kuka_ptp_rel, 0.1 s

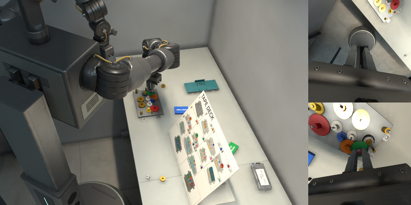R joints 71 9 -104 59 -66 -7 -33, 568 -134 54, 0 0 -100, 11 99 0, 14. L joints 110 -2 -105 119 -67 10 10, 371 5 314, 0 0 -100, -34 -94 0, 19. Torso joints 930. Base. Camera -530 -716 1231, 62 32 -72, 46 -89 1

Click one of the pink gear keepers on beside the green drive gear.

R: PTP_REL {A1 -0.30, A2 -0.32, A3 -0.22, A4 -0.96, A5 0.39, A6 0.24, A7 -0.54}
R: GRIP(0.0)
L: PTP_REL {A1 -0.05, A2 0.01, A3 -0.07, A4 -0.21, A5 0.01, A6 0.05, A7 -0.22}
